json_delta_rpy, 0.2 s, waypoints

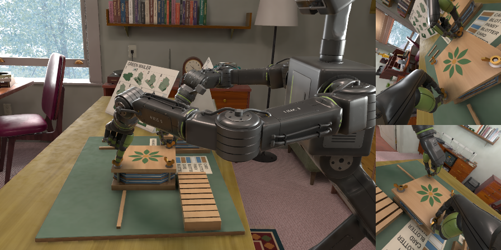R 489 -85 105, -5 18 -98, 95 31 0, 8, tips 14 30 125, 15 63 126, 6 44 74, -10 40 66, -22 39 59. L 631 73 107, 28 5 -96, -16 99 0, 0, tips 16 -39 122, 16 -57 124, 6 -44 71, -10 -40 62, -21 -40 56. Base. Camera 447 991 508, -2 -95 -31, -100 1 2

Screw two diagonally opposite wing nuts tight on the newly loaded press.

{"right": {"position": {"x": -0.6, "y": -0.3, "z": -0.8}, "rotation": {"roll": 4.1, "pitch": 1.2, "yaw": -19.5}, "grip": 0.07, "thumb": {"thumb_x": 0.5, "thumb_y": 0.5, "thumb_z": -0.1}, "index": {"index_x": -0.7, "index_y": -0.4, "index_z": 0.1}, "middle": {"middle_x": -0.1, "middle_y": 0.0, "middle_z": -0.1}, "little": {"little_x": 0.2, "little_y": 0.0, "little_z": 0.2}}, "left": {"position": {"x": -0.4, "y": 0.8, "z": -0.8}, "rotation": {"roll": 0.5, "pitch": -3.9, "yaw": -22.0}, "thumb": {"thumb_x": -1.0, "thumb_y": 4.0, "thumb_z": 1.0}, "index": {"index_x": 0.0, "index_y": -2.0, "index_z": 1.0}, "middle": {"middle_x": 0.0, "middle_y": 0.0, "middle_z": -3.0}, "ring": {"ring_x": -0.1, "ring_y": -0.1, "ring_z": -1.5}, "little": {"little_x": 0.4, "little_y": -0.7, "little_z": -1.5}}}
